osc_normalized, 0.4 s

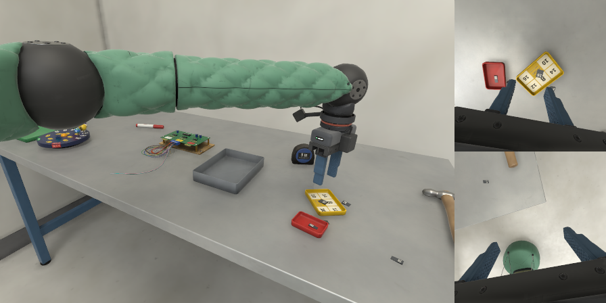R 794 -312 246, 0 0 -100, 0 -100 0, 110. L 1025 -10 94, 1 0 -100, 95 -30 1, 50. Camera 460 -94 381, 77 50 -40, 55 -84 1

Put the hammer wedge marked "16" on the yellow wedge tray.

[0.004, 0.000, -0.003, 0.000, 0.000, 0.000, -1.00, -0.061, 0.014, 0.068, 0.000, 0.000, 0.000, 0.10]
